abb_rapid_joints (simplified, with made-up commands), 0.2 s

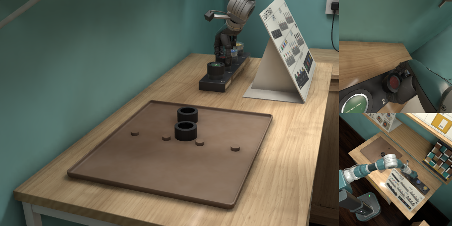R joints 34 127 -117 96 60 -25 132, -93 -706 78, 0 0 -100, -60 -80 0, 55, tips 15 9 124, 24 79 126, 6 79 125, -10 40 66, -22 39 60. Torso joints 777. Base. Camera 1167 64 494, -71 -58 -39, -62 78 -3
MoveAbsJ [33.5,127.3,-116.5,96.5,60.1,-25.1,132.1], v10, fine, tool0;
g_MoveTo 55.3;
Set_thumb [15.0,9.1,124.2];
Set_index [23.7,79.4,125.5];
Set_middle [6.2,79.4,125.4];
Set_ring [-9.6,40.2,65.9];
Set_little [-21.6,39.0,59.7];
Set_torso [776.9];
Set_base [0.0,0.0,0.0];

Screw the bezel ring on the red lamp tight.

MoveAbsJ [33.6,127.4,-116.5,96.6,59.8,-25.2,132.3], v10, fine, tool0;
g_MoveTo 39.8;
Set_thumb [15.1,14.8,124.2];
Set_index [23.8,77.9,125.6];
Set_middle [6.2,77.9,125.4];
Set_ring [-9.6,40.2,66.0];
Set_little [-21.4,39.0,59.7];
Set_base [0.0,0.2,0.0];
